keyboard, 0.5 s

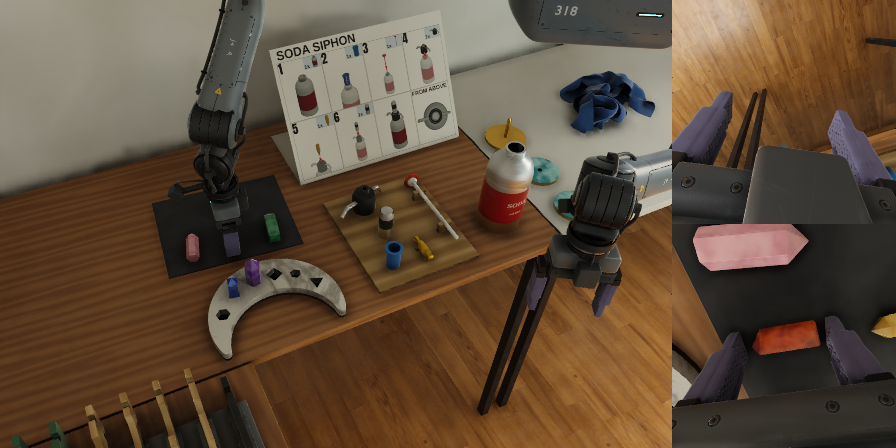R -218 984 902, -1 100 0, -29 0 96, 75. L 373 841 626, -4 99 -11, -99 -3 11, 94. Base. Camera 1781, 0 72 69, 100 0 0

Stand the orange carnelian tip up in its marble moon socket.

R> x21
